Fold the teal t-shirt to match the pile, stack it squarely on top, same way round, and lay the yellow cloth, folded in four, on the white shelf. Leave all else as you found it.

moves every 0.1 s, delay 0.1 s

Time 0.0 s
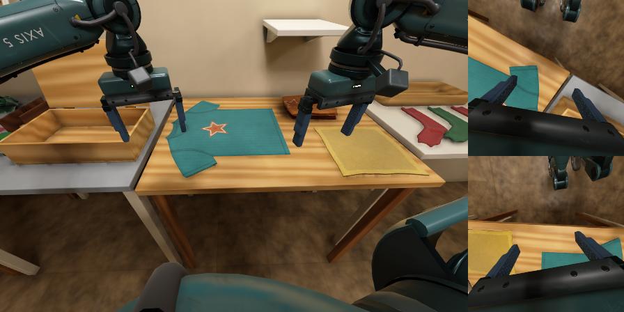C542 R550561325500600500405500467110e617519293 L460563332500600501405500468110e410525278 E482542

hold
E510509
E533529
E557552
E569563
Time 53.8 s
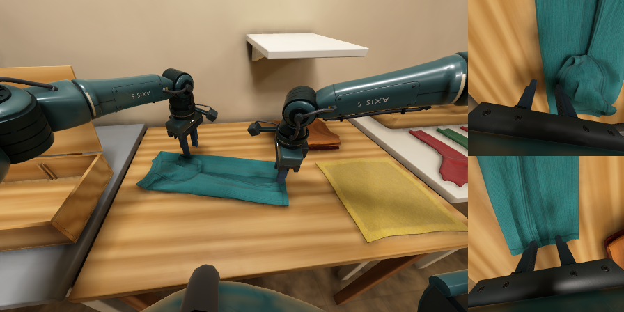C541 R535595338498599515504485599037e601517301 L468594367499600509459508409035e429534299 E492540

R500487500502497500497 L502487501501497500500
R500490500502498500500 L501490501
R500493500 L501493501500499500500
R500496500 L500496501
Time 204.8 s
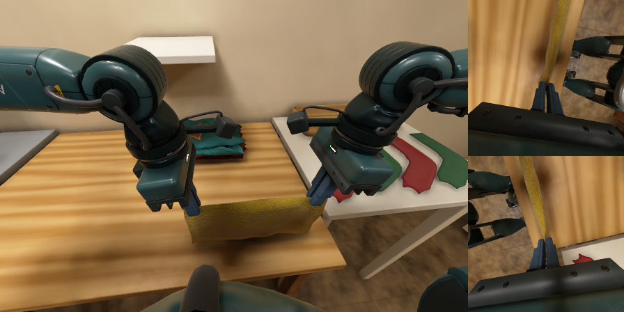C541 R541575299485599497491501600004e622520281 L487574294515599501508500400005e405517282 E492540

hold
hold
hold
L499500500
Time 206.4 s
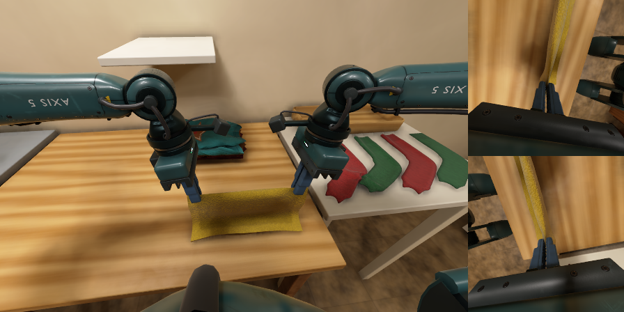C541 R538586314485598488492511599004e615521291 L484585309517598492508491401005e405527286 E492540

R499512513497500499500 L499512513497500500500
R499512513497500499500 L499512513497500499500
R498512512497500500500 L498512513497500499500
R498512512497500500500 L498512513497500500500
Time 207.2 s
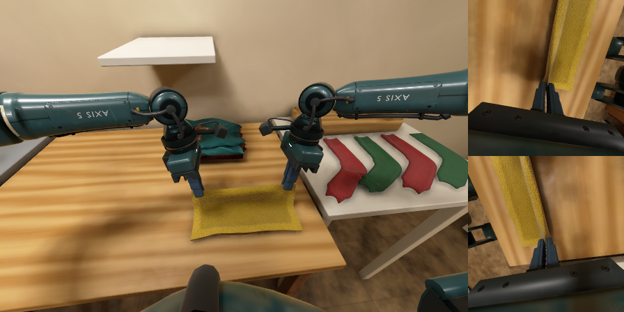C541 R536596324487597481492518598004e608526300 L483595320517597485508483402005e409535291 E492540

R499513511497501500500e489503509 L499513511
R499513511498500500500 L498513511498500499500
R499512510498500500500 L499512510
R499511508 L499511509499500500500
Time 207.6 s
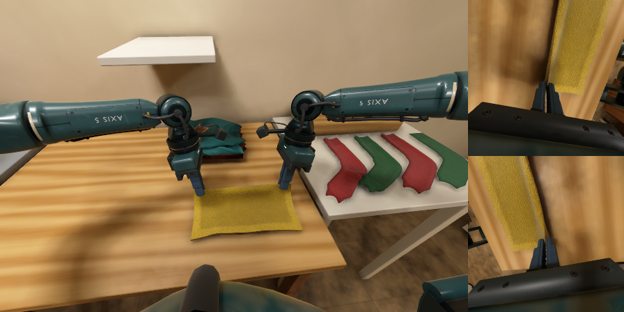C540 R536601329487597478492522597004e604527303 L482601325518597481508480402005e412539293 E492540

R499508506 L499508506499500500500
R500505505499500499500 L499506504
R500503502
hold
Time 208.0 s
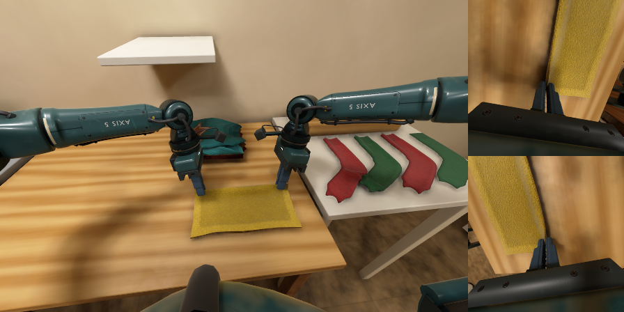C540 R535604332487596476492523597004e602529305 L482604327518596480508478403005e413541293 E492540

hold
R500500501502500501510 L500500502501500500503
R500500503503500501500 L500500503503500501509
R500500504504500500500 L500499504504500501500
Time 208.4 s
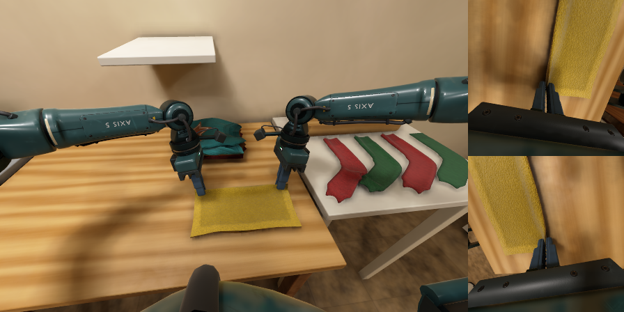C541 R535604332486597478492521597004e603528304 L482604328518597481508480402010e413540293 E492540

R500500503504500500518 L500499503504500500508
R500499503504500500500 L500499503504500500500
R500498503503500501522 L500498503504500501507
R500498503503500501500 L500498504503500501500
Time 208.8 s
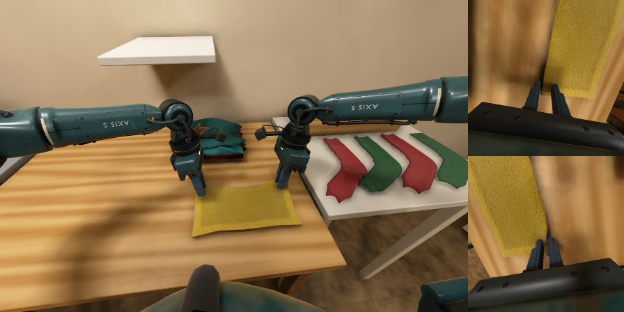C541 R535604333486598484492515598020e604528303 L482603329517598487508486401026e412539293 E492540

R500498503504500500507 L500498504504500500500
R499496504505500500500 L500496503505500500500e498492498
R499494504507500501500 L499494503506500501504
R499491504507500501500 L499491504507500501500
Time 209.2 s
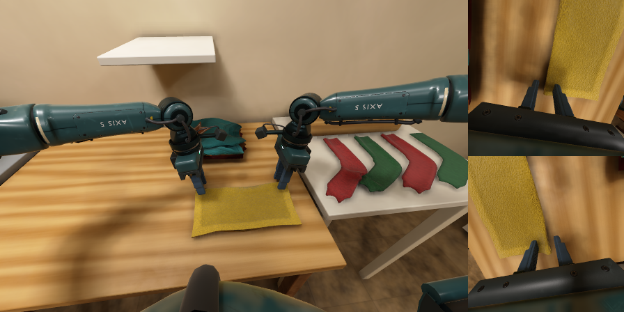C541 R535602335485598490492509599032e605527302 L482602331516598494508492401033e412536292 E492540

R500488504507500501503 L500488504507500501500
R499485504507500501500 L500486504507500501500
R500486504507500501500 L500486504507500501500
R500491503 L500491503
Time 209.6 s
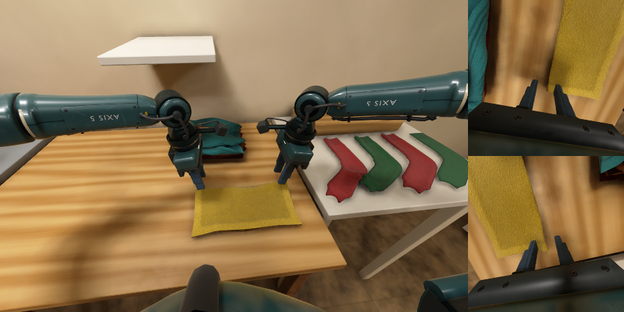C541 R535597337484599501492498600035e608524299 L481596332515599504508503400033e410532291 E492540

R500497501 L500497501502500500503
R500500500500500500500
hold
hold
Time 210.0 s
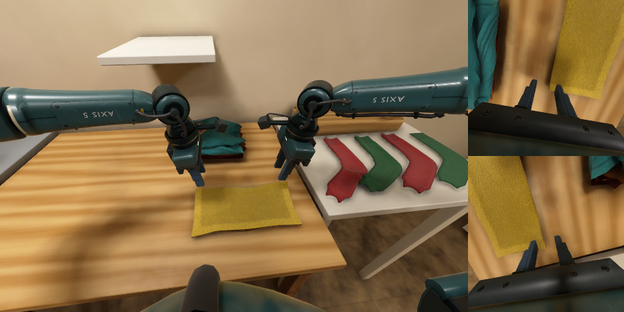C541 R535596337483599503492495600035e608524299 L482595333514599507508506401036e410532290 E492540

R500500500
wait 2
R503497500500500500503 L501498499500503500500
R507493499501499500508 L502495497500506500500
R512489498 L503493495500510501500
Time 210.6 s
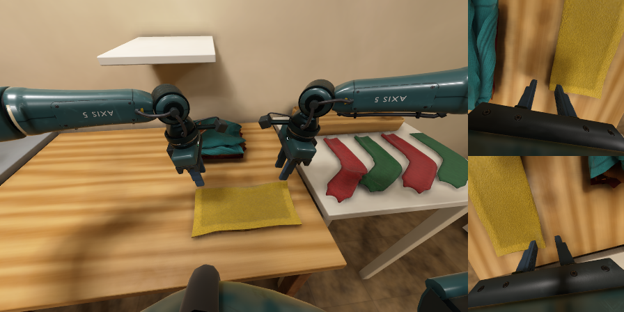C541 R537593337483599504491495599043e609524298 L482594332515599507502506400036e410531290 E492540

R515488497501499501506e512496487 L505493493501514502500
R516487497e513497486 L506493493501515503500
R516487497500499501505 L506493494501515503503
R516487497500499501500 L506495494501515502500
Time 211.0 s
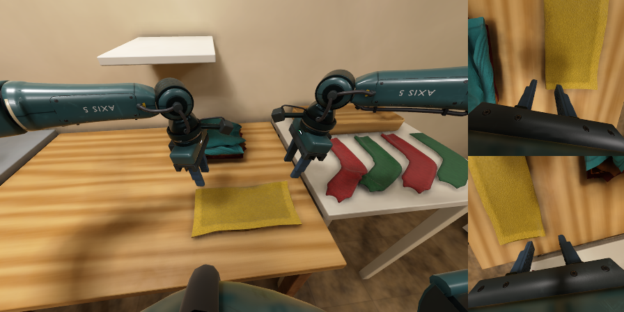C540 R543589336482598504490494599054e615523292 L484591330512599505482507402037e412530291 E492540

R515487496501499501505 L507496494501515502503
R514487496501499501500 L507496494501515503500
R515488496501499501506 L508497494501515503500
R514488496 L508498494501515502500
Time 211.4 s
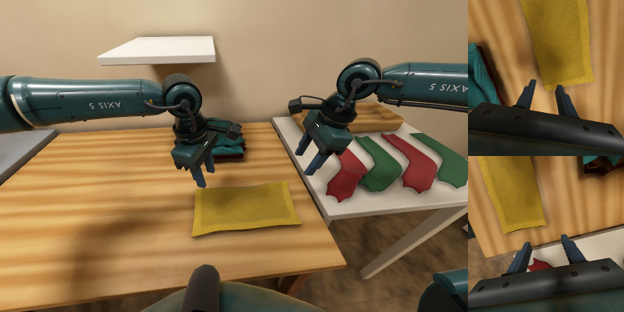C541 R550583334480598506489492599065e621525286 L487589327509599504460508409040e415529292 E492540

R513489496500499501505 L508498494501515502500
R513489496500499501500 L508499495501515502503
R513489495501499501506 L509499495501515502500
R512489494 L509500495500515502500
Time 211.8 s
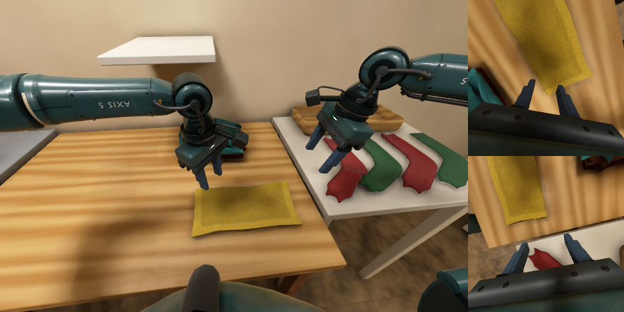C541 R555578332478597506487491599076e625526281 L491589325507600504440507420043e418529294 E492540

R512489495500499500505 L510501495500515502500
R512489495 L510503495500515501500e509498503
R512490494500500500506 L510503495500515501500
R511490494 L510504495500515501500
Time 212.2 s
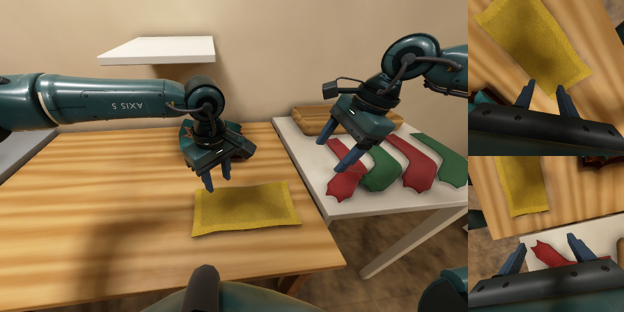C541 R561573330478597506487491599087e628528276 L495590322505600503424506436043e422529295 E492540

R511490494500499500506 L512505495499515501500
R511490493 L512507496499515502500
R511490493500499500505 L512507496500515502500
R511491493 L512508496500515501500
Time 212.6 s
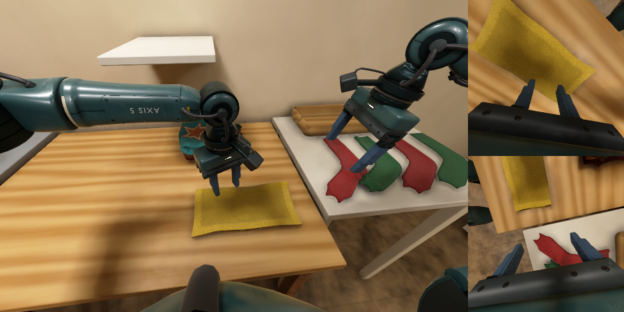C541 R565569327478597506485490598098e630530272 L500592321503600501411503455043e428530298 E492540

R510491493500500499506 L513509496500515501503
R509491492 L514510496500515501500
R509491492500499500504 L514510496500515501500
R508492493 L512510497500514501500
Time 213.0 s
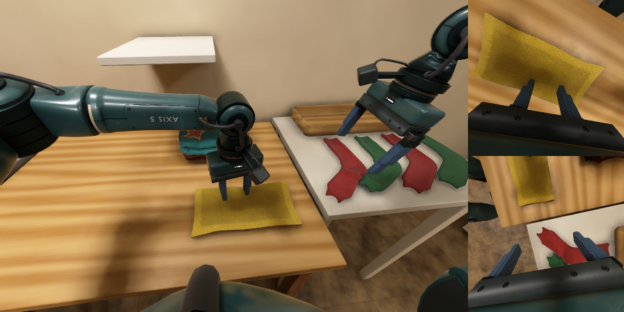C541 R570565324479597506485490598108e632532269 L506597319501600500403501476046e434533299 E492540

R507494494 L511509498500512501500
R505496495 L508507498500509500500
R503497496 L506505498500506500500
R501498498 L503503499
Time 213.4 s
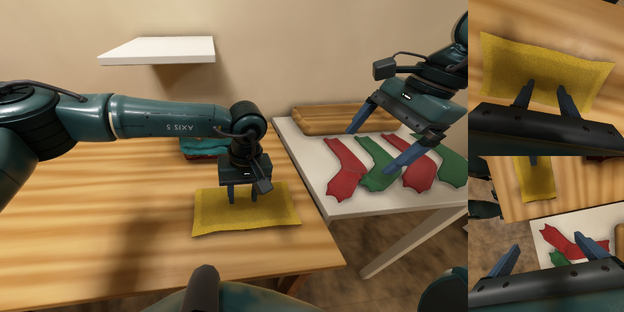C541 R572563322478597506484490598108e633534267 L510600318500600500400500490046e438535300 E492540

hold
hold
hold
L501500501500499500500
L502502501500497501500
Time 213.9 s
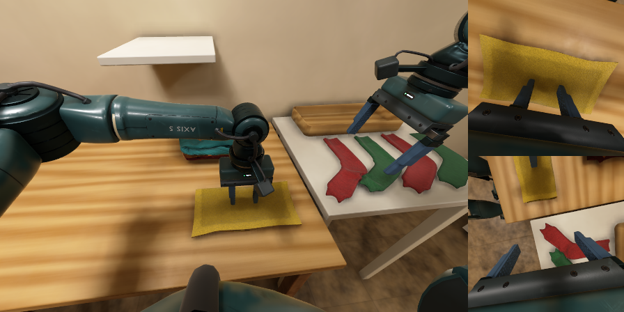C541 R572563322478597506484490598108e633533267 L510600318500600500400500490046e438535300 E492540

L502503501500497501500
L501504500500498500500
L500504500
L499503500
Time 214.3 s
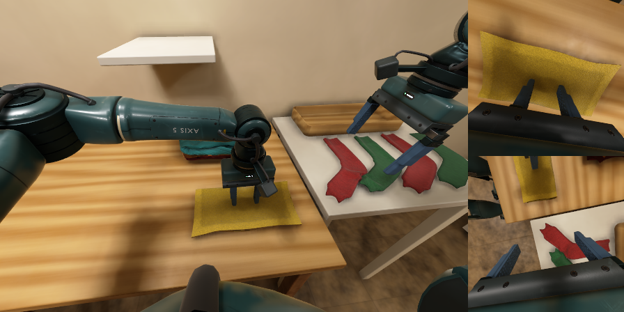C541 R572563322478597506484490598108e633533267 L511602318500600500401500487046e439536301 E492540

L499503500
L500504500
L500504500
L500503500
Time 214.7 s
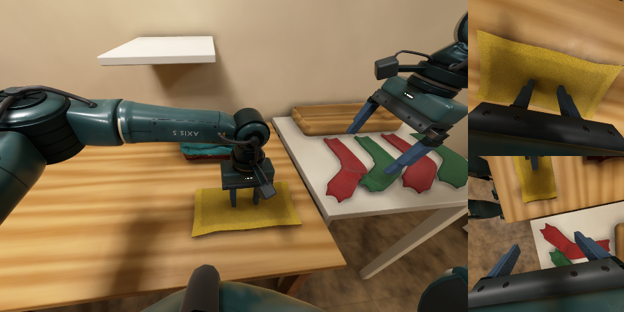C541 R572563322478597506484490598108e633533267 L511603318500600500401500487046e439537301 E492540

L500503500
L500503500
L500503500
L500503500
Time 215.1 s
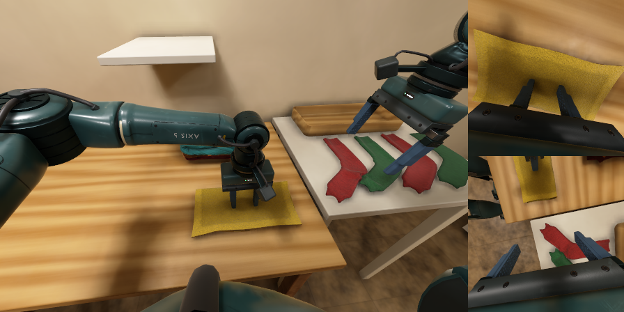C541 R572563322478597506484490598108e633533267 L511604318500600500401500487046e439538301 E492540

L500503500
L500503500
L500504500
hold
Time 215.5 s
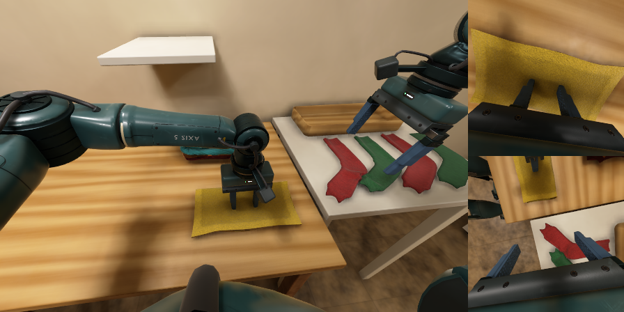C540 R572563322478597506484490598108e633533267 L511606319500600500401500487046e439538301 E492540

hold
L500503500
hold
hold
L500503500500500500495
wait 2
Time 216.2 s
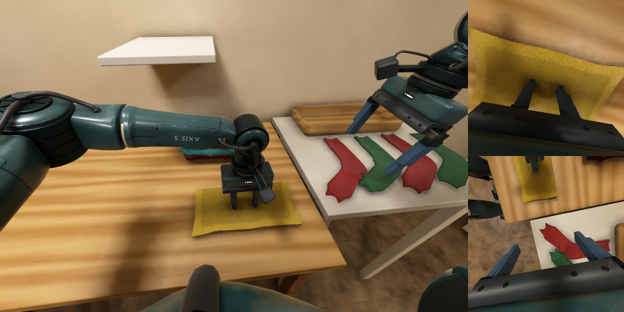C540 R572563322478597506484490598108e633534267 L511606319500600500401500487041e439538301 E492540

hold
L500503500500500500495
hold
hold
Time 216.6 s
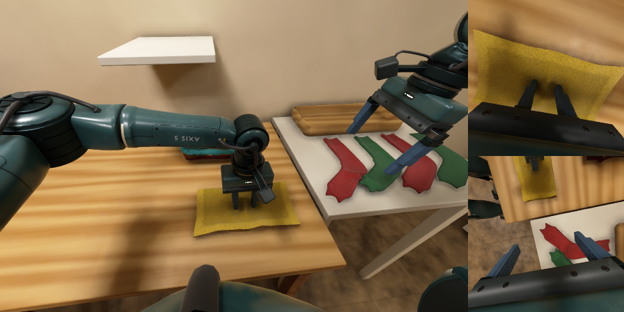C540 R572563322478597506484490598108e633534267 L511606319500600500401500487036e439538301 E492540

hold
L500503500499500500495
hold
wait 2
L499504500500500500495
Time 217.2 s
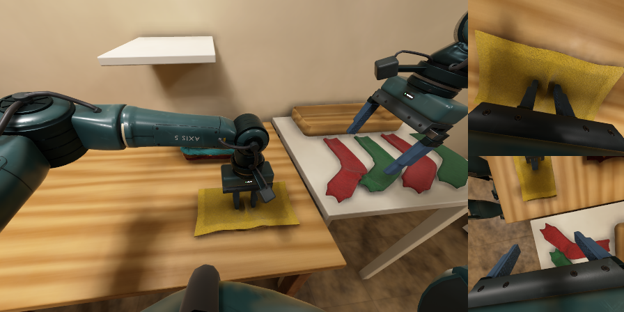C540 R572563322478597506484490598108e633534267 L511606319500600500401500487032e439538301 E492540

hold
L499503500
hold
L500503500500500501495
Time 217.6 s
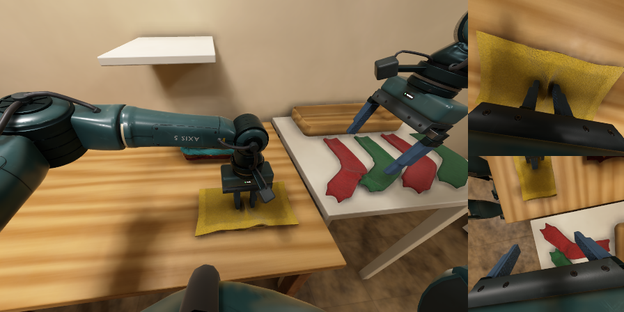C540 R572563322478597506484490598108e633533267 L511605319501600500401500487027e439538301 E492540

hold
hold
hold
L499504500500500500495
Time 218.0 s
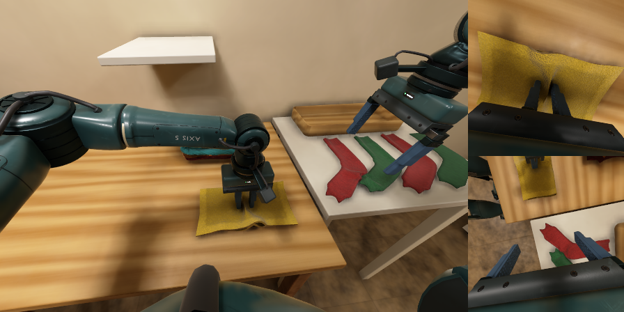C540 R572563322478597506484490598108e633533267 L511605319500600500401500487023e439538301 E492540

hold
L499503500
hold
L499503500499500500495
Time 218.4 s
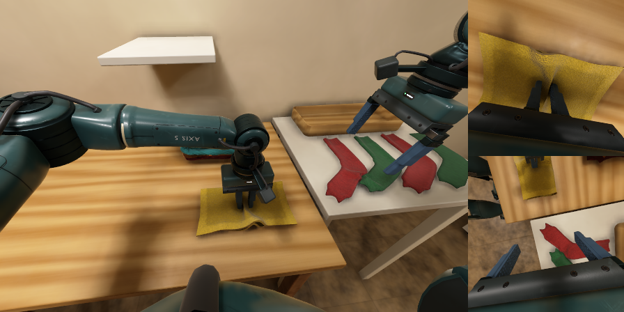C540 R572563322478597506484490598108e633533267 L511605319500600500401500487015e439538301 E492540

hold
hold
hold
L500504500500500501495
hold
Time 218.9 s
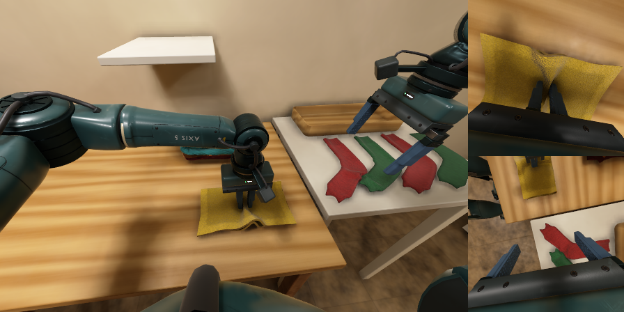C540 R572563322478597506484490598108e633533267 L511605319500600500401500487012e439538301 E492540

L499503500
L499503500500500500500
L499504500500500500495
L499503500
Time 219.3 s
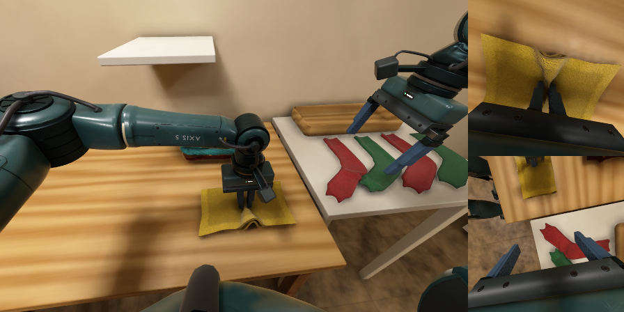C540 R572563322478597506484490598108e633534267 L511605319500600500401500487009e439538301 E492540

hold
hold
L499504499500500500495
hold
L499503500
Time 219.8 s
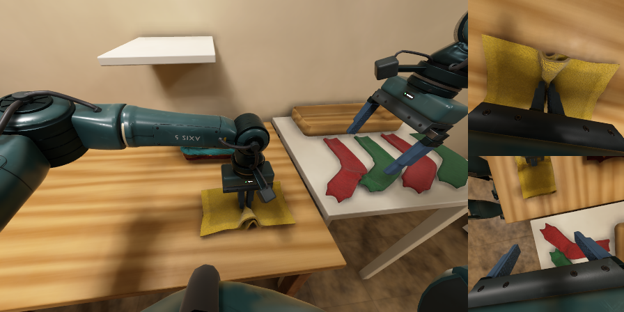C540 R572563322478597506484490598108e633533267 L511605319500600500401500487008e439538301 E492540

hold
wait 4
L499498500
L499493500
L499485500
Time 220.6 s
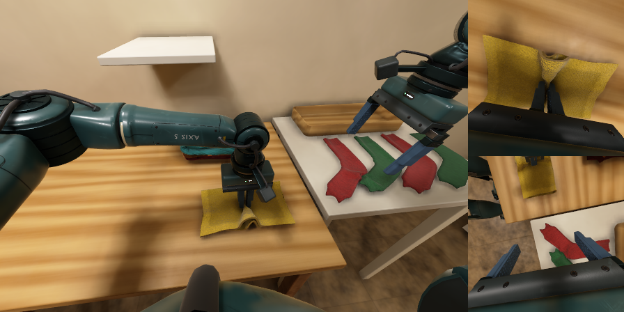C541 R572563322478597506484490598108e633533267 L511604319500600500401500487007e439537301 E492540

L499479499
L499476499
L499476500
L498476500500498500500
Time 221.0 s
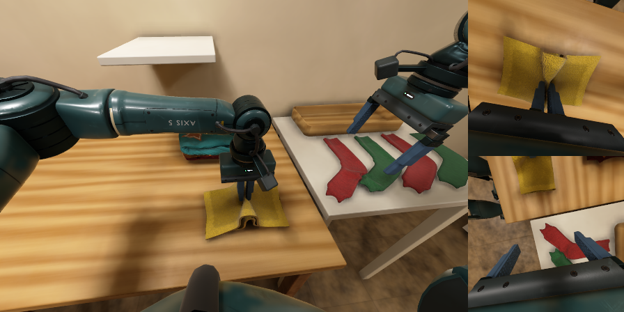C541 R572563322478597506484490598108e633533267 L510594318500600500401500487007e438533300 E492540

L498475501500497500500
L497474501500497500500
L497473501500496500500
L496475500500496500500
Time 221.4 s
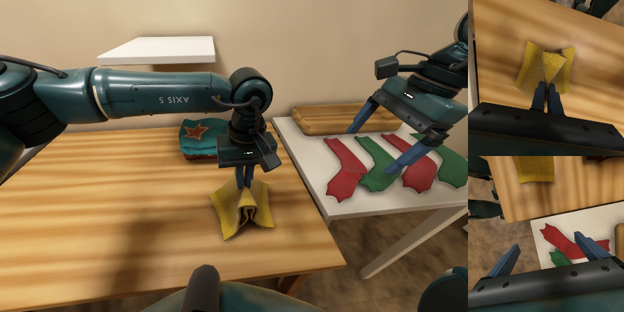C541 R572563322478597506484490598108e633533267 L509583318500600500402500482007e437527299 E492540

L496477500500496500500
L495480501500496500500
L495483501500495500500
L494486501501491500500
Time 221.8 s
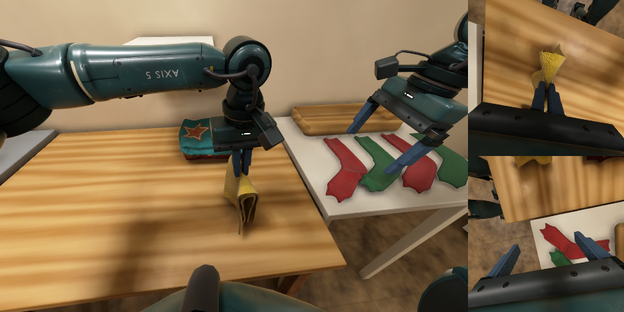C541 R572563322478597506484490598108e633533267 L507574318500600500403500477007e435523297 E492540

L492488501502487500500
L491489501502486500500
L490491501502486499500
L488491502503485499500
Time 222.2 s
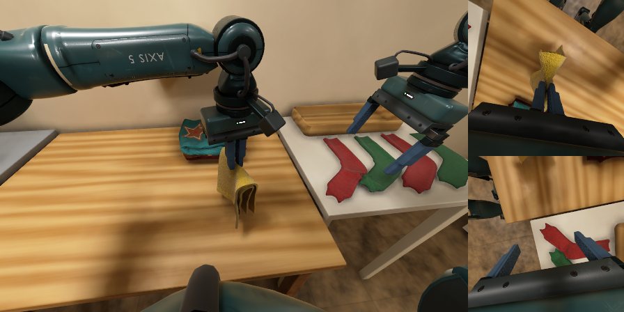C541 R572563322478597506484490598108e633533267 L503569319501600504410502456007e432520295 E492540

L487492502503485499500e488489493
L487492502502486500500
L486493502502486500500
L485493503503486499500
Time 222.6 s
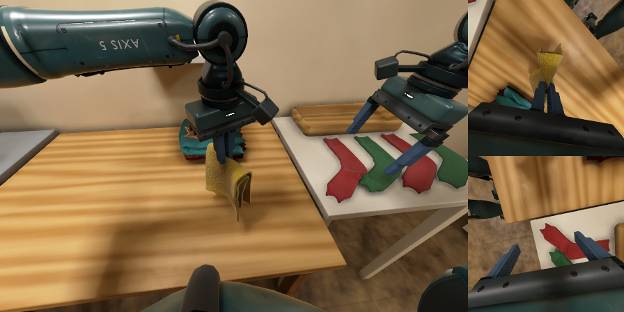C541 R572563322478597506484490598108e633533267 L497565320500600507421505438007e427516292 E492540

L485493503503486499500
L485494502503486500500
L485494502502485500500
L485494502502486499500
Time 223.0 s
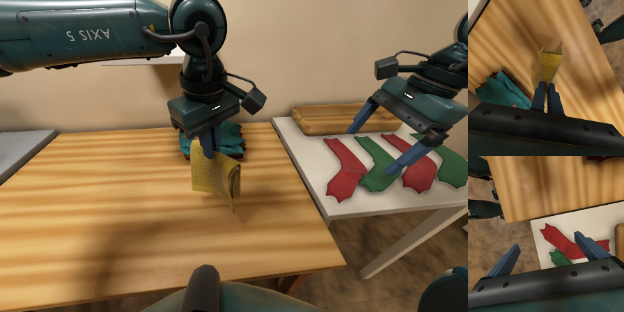C541 R572563322478597506484490598108e633534267 L490563321499599511436508423007e421513289 E492540

L486494503503486499500
L487494503504486499500
L487494502504486499500
L487494502504486498500
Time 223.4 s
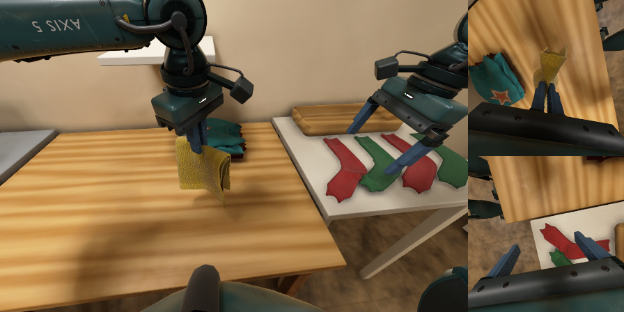C541 R572563322478597506484490598108e633534267 L484560322498599516453513413007e416512286 E492540

L487494503504486497500
L487494503504487497500
L487494503504487497500
L487495503505486497500
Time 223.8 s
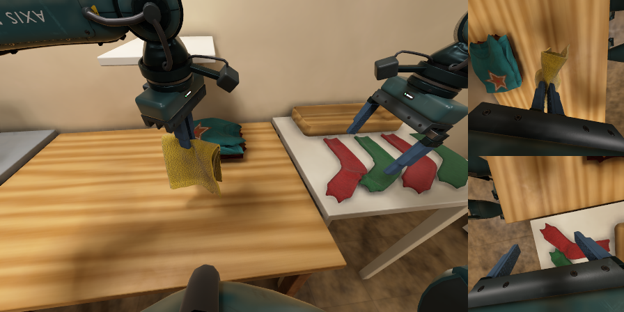C541 R572563322478597506484490598108e633534267 L479558323499598521469520407007e411511283 E492540

L487495503505486497500
L488495502504487498500e491494490
L487495503504487498500
L487495503504486497500
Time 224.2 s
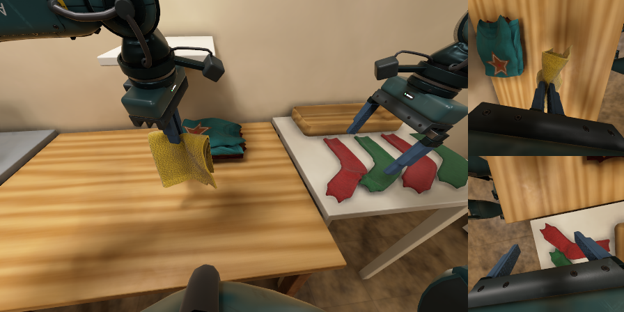C541 R572563322478597506484490598108e633533267 L473555324497596528491527404007e407509279 E492540

L487495503505486497500
L488496502504488498500
L490497502503490498500
L492498502503492498500
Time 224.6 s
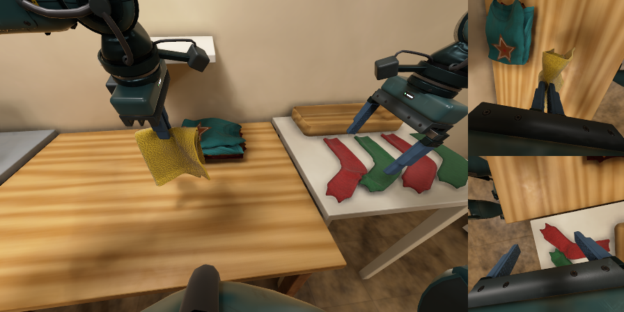C541 R572563322478597506484490598108e633533267 L469554325496595532507532406007e403508275 E492540

L494498502502494499500
hold
hold
hold
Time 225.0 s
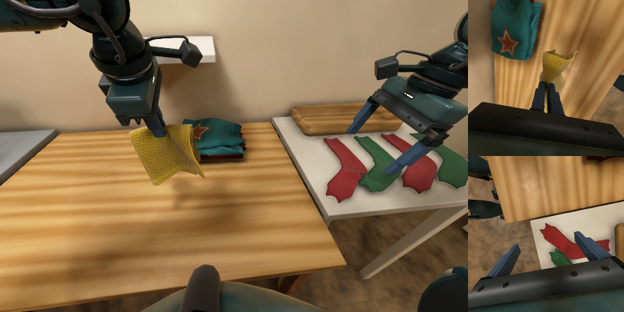C541 R572563322478597506484490598108e633533267 L467553325495594533512534407007e403508275 E492540

hold
hold
hold
hold
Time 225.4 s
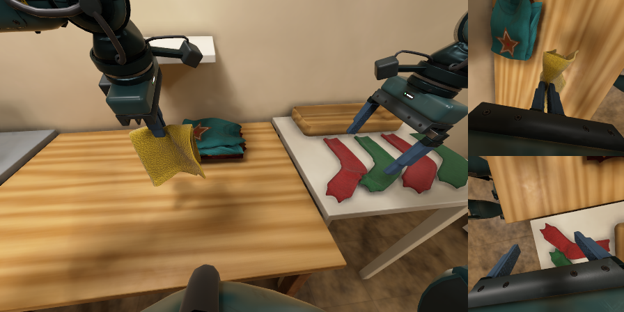C541 R572563322478597506484490598108e633533267 L467553325495594533512534407007e403508275 E492540

hold
hold
hold
hold
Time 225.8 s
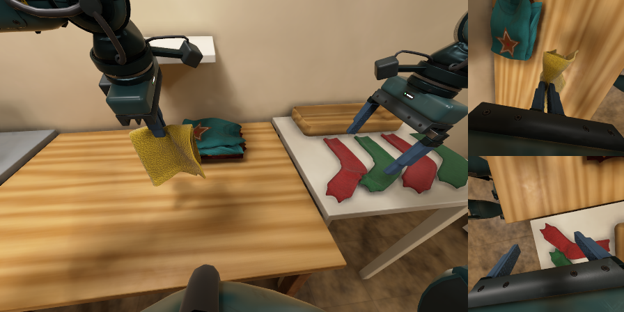C541 R572563322478597506484490598108e633533267 L467553325495594533512534406007e403508275 E492540

hold
hold
hold
hold
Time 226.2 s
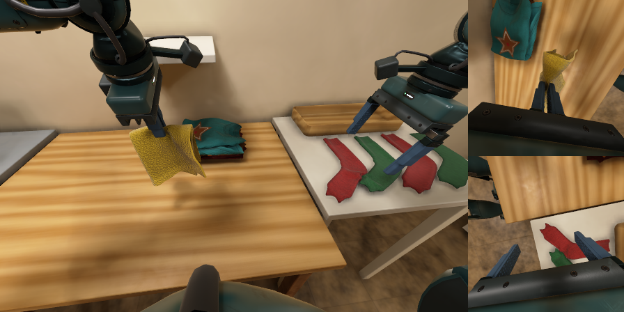C541 R572563322478597506484490598108e633533267 L467553325495594533511534406007e403508275 E492540

hold
hold
hold
hold
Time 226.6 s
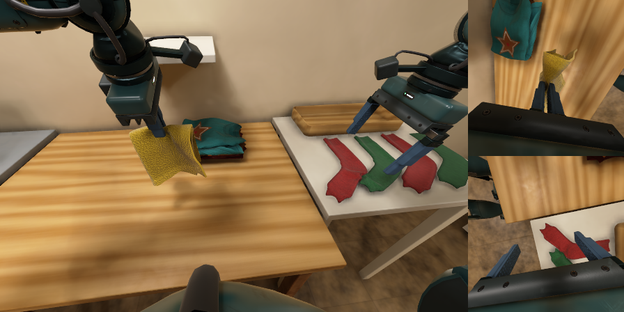C541 R572563322478597506484490598108e633533267 L467553325495594533511534406007e403508275 E492540

R500498500 L500498500
R500495500e500492499 L500495500e500493499
R500490500e500486499 L500490500e499488499
R500485500e500483500 L500485499e499484499
